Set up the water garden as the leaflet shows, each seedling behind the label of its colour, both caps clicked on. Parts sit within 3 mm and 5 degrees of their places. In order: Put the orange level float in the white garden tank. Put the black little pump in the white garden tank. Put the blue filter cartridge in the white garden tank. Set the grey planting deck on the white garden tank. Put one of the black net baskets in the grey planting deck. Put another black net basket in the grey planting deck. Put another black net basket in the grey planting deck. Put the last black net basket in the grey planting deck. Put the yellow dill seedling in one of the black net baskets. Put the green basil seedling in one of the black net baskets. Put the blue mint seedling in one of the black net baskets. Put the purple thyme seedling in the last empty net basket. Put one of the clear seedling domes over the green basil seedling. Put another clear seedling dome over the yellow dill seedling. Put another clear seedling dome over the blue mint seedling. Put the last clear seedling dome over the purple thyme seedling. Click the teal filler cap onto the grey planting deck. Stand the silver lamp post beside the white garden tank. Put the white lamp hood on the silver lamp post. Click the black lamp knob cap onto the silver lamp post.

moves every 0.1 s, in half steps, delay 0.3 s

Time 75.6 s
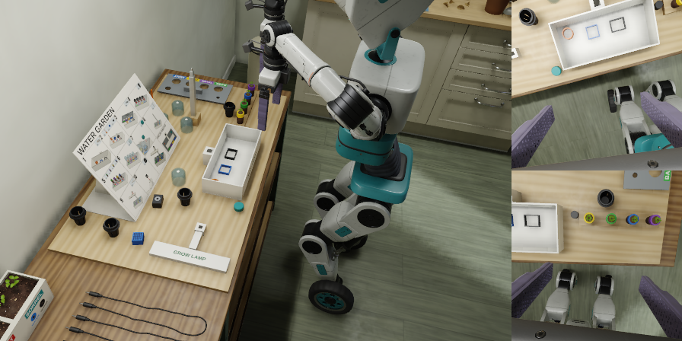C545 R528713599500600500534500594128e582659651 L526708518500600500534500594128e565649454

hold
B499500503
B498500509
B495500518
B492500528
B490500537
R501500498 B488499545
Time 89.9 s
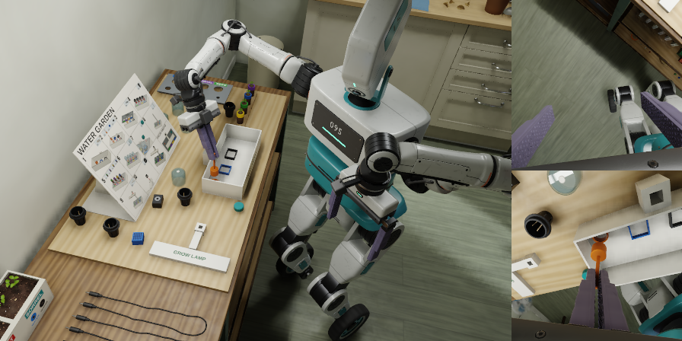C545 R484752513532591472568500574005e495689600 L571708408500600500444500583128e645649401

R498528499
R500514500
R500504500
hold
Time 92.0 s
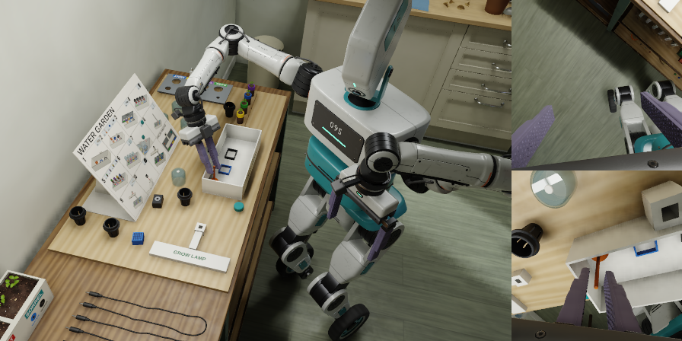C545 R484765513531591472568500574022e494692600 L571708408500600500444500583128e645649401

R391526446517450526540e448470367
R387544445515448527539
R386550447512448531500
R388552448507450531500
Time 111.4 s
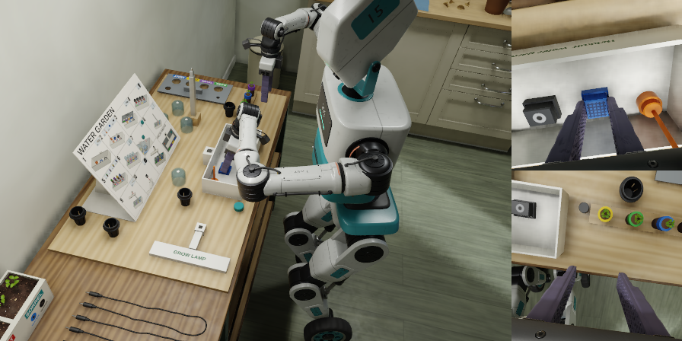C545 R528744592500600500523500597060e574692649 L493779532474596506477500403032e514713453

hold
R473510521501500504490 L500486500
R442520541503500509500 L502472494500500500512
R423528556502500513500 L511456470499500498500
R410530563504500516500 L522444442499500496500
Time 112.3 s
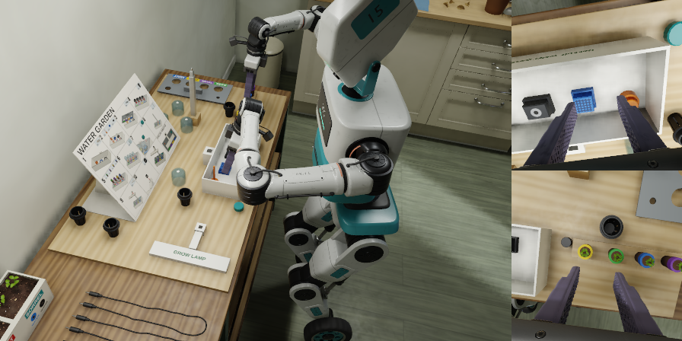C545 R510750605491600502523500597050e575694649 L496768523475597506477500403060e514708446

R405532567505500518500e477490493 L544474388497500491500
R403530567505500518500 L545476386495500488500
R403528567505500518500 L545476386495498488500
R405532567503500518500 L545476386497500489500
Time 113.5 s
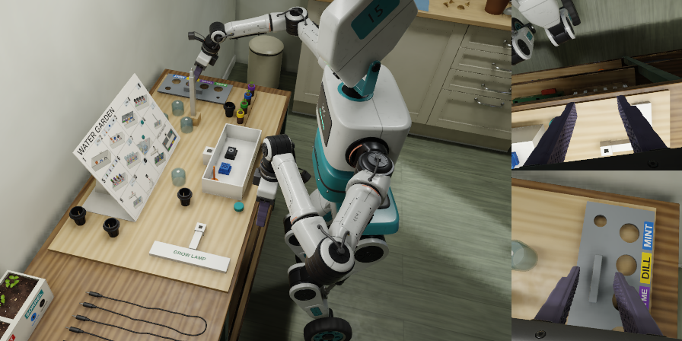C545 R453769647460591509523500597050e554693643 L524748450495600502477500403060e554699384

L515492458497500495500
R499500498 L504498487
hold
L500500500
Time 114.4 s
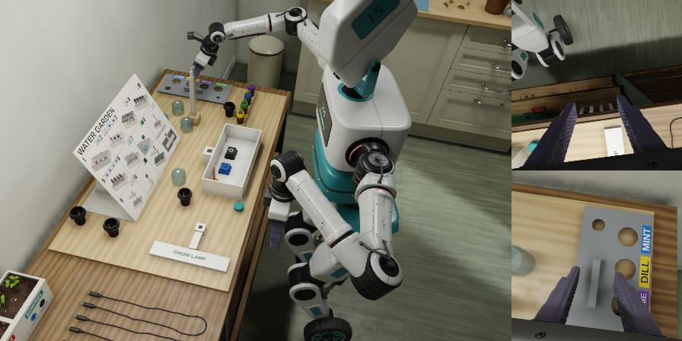C545 R452769647459591510524500597050e553693642 L532743431501600500477500403060e577698376

R500538500
R502522501
hold
hold
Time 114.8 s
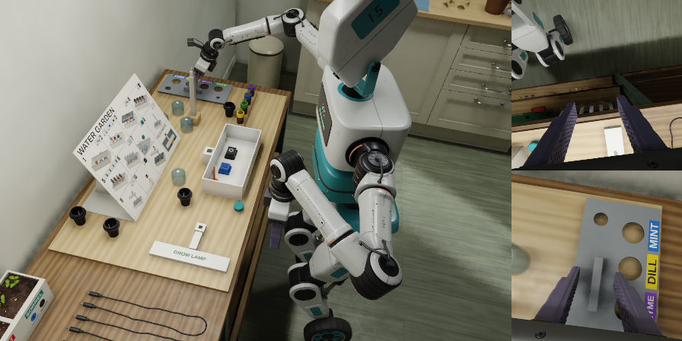C545 R451777647459591510523500597050e551695641 L532743431501600499477500403060e577698376

R500500500500498500460
R500500500500498500460
R502500501500500500460
hold
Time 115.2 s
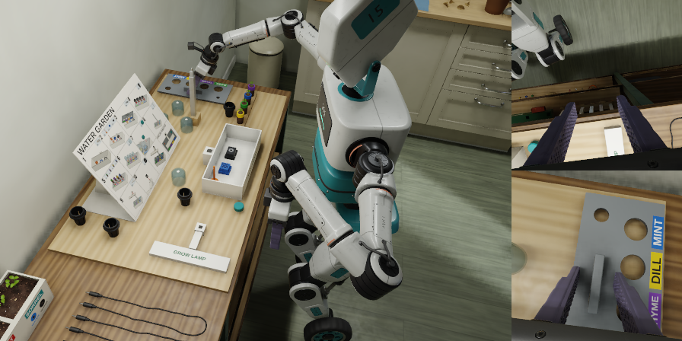C545 R452780647459591510523500597050e551696641 L532743431501600500477500403060e577698376

R500500500500500500460
hold
hold
hold
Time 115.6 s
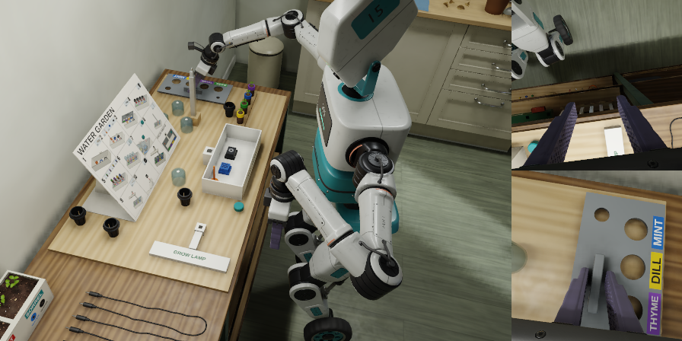C545 R452780647459591510522500597015e551696641 L532743431501600500477500403060e577698376

hold
hold
R510466488500506500500
R524430476500514500500
R535404460500520500500
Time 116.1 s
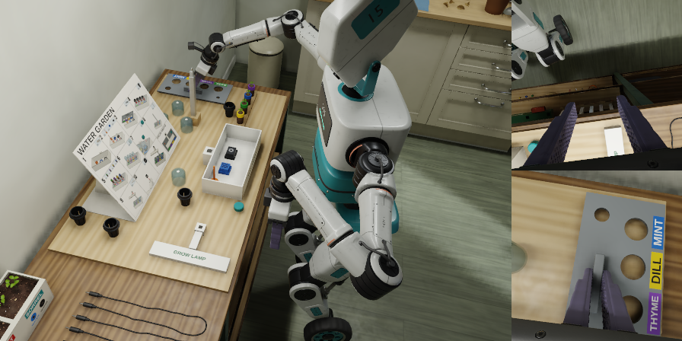C545 R452780647459591510522500597013e551696641 L532743431501600500477500403060e577698376

R547400449500526500500
R555416435500532500500
R563440421500538500500
R567466409501544498500e488472490
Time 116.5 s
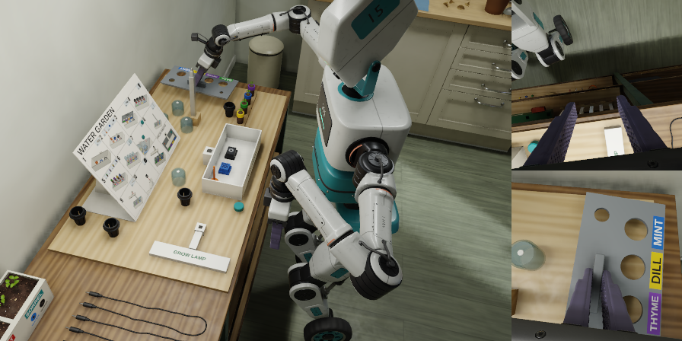C545 R458765640460591514534500594013e557692644 L532743431501600499477500403060e577698376

R568482399501548498500
R564490392500548500500
R559494388498548499500
R554496385498550499500
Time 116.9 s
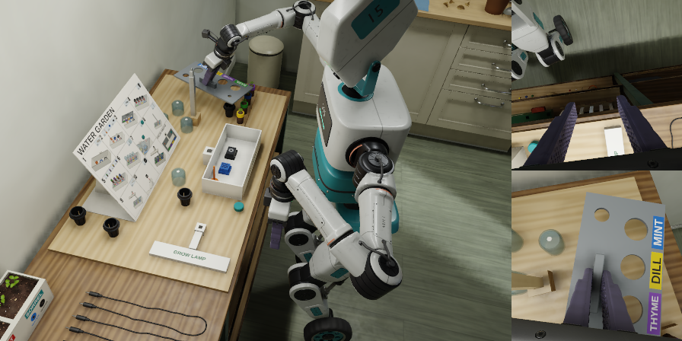C545 R472754622467591526561500579013e559687644 L532743431501600499477500403060e577698376

R548496381498550499500e413458422
R541496379501550498500
R535494377501550498500
R528496373498550499500
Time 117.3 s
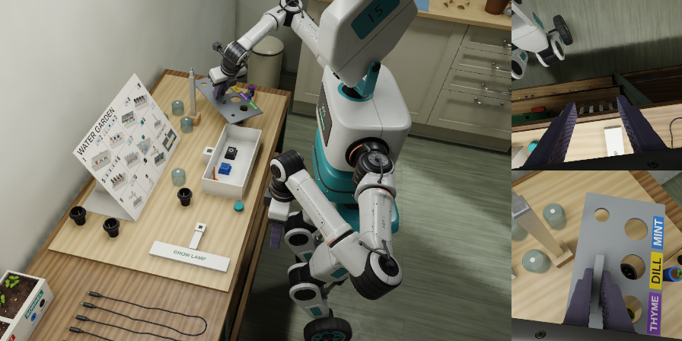C545 R484752598478591536586500551013e545680635 L532743431501600499477500403060e577698376

R522496373498548501500e435488384
R516496371498546499500e444494381
R508496375498546499500e455502380
R504500390500540500500
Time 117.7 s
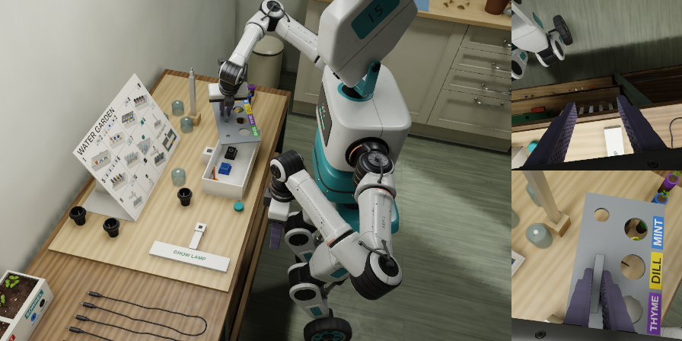C545 R491752571494591542599500514013e527674613 L532743431501600499477500403060e577698376

R501504415500530500500
R500502452498516501500
hold
hold
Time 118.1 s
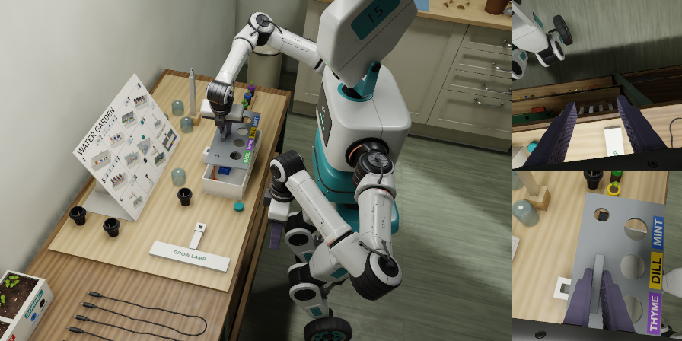C545 R493751545508590542598499481013e517674587 L532743431501600499477500403060e577698376

hold
R498496520501510498500
R497494543501522498500
R497492551501524498500
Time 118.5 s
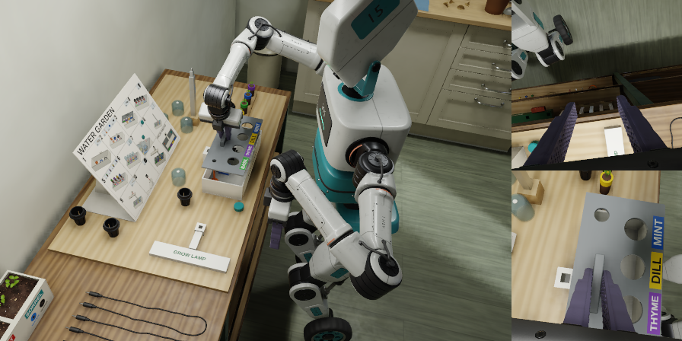C545 R492751542509591540597500477013e515675582 L532743431501600499477500403060e577698376

R499492546501520498500
R499494525502512501500
R500498506502504501500
hold
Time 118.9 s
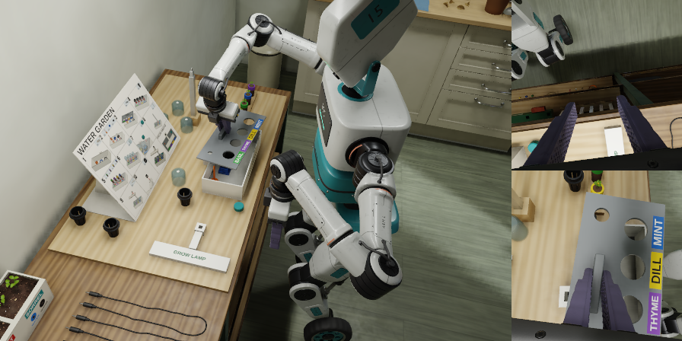C545 R492750550516591539593499463013e516676588 L532743431501600500477500403060e577698376

hold
R502522501498502499500
R502544501
R502552501
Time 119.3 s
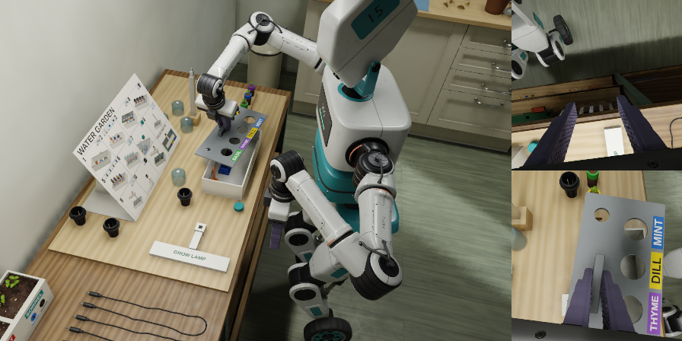C545 R492750552517590539592500460013e517675590 L532743431501600500477500403060e577698376

R501548498
R502538501
R501530502
R501532502 L498502499
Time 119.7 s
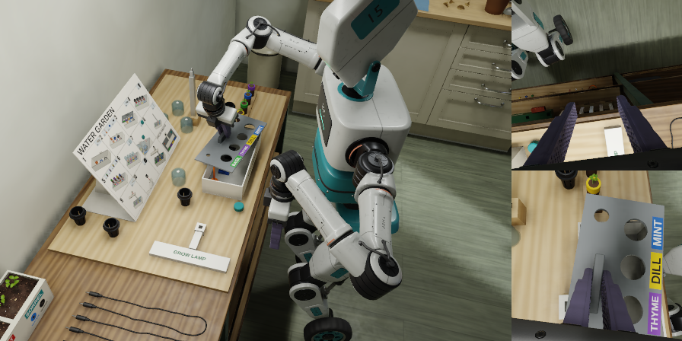C545 R492759552517591537591499459014e516679591 L532743431501600500477500403060e577698376

hold
hold
hold
R502508501
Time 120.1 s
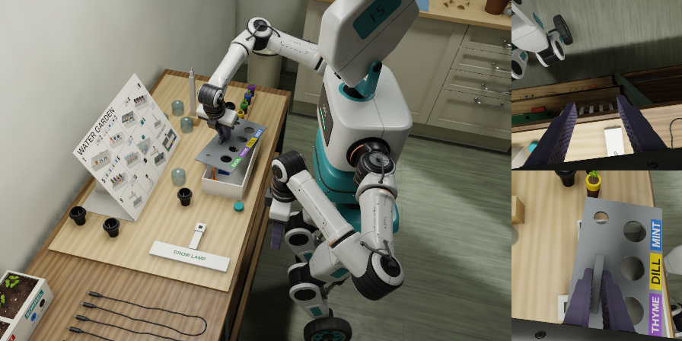C545 R492760552517591538591500459013e515681591 L532743431501600500477500403060e577698376

R500488500
R500484500
R502486501
hold
hold
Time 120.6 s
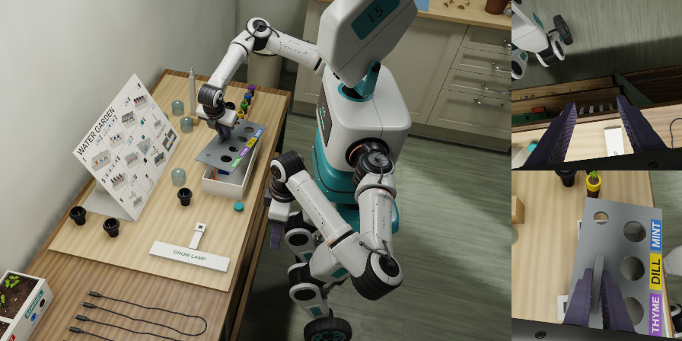C545 R492760552518591538591499459013e515681590 L532744431501600499477500403060e577699376

R499510502509500497500
R499524502516500494500
R500530500512500495500
R501532504
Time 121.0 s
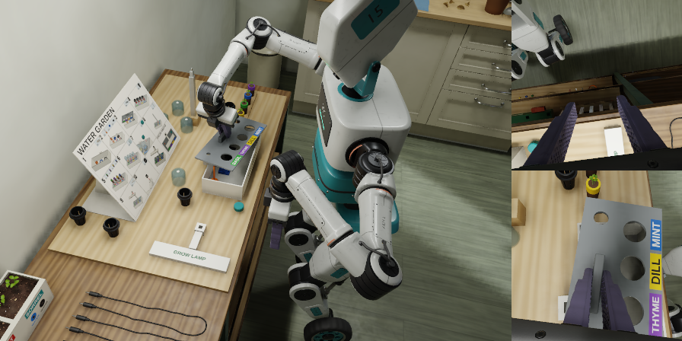C545 R492758552518591538591499459013e516680591 L532743431501600500477500403060e577698376

R501534504e496510486
Re496512493
hold
hold
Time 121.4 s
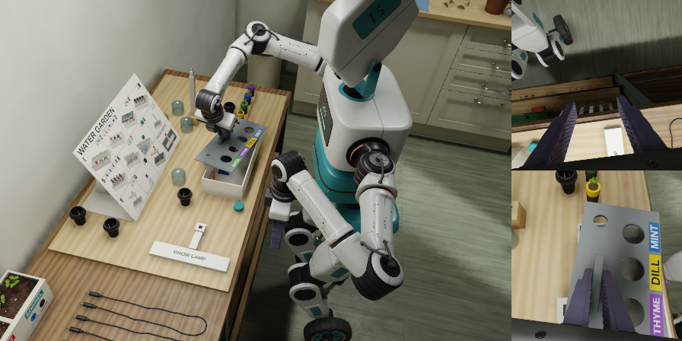C545 R492760552520587544591500459014e514682586 L532743431501600500477500403060e577698376

hold
R501528504
R501520504
R499514504
R501510504
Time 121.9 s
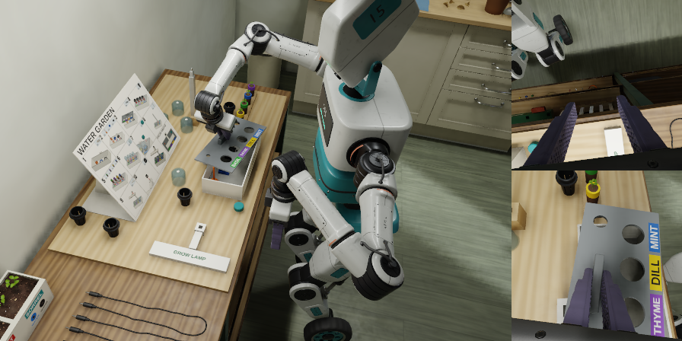C545 R492760552520587545591500459013e514682585 L532743431501600500477500403060e577698376

R500508506
R503506503
R502506499
R499506496
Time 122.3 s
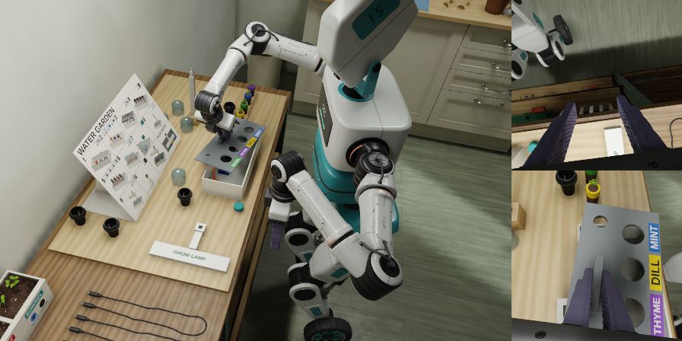C545 R492760552520587545591500459013e514681585 L532743431501600500477500403060e577698376

R499506496
R499506496
R497506495
R496506499
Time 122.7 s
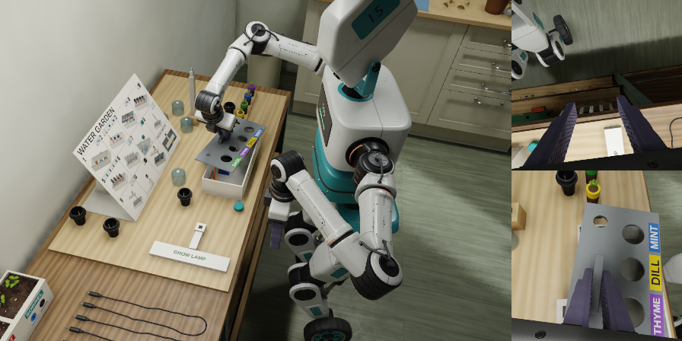C545 R492760553520587545591500459013e514681585 L532743431501600500477500403060e577698376

hold
R497506503
R499506504
R501504504
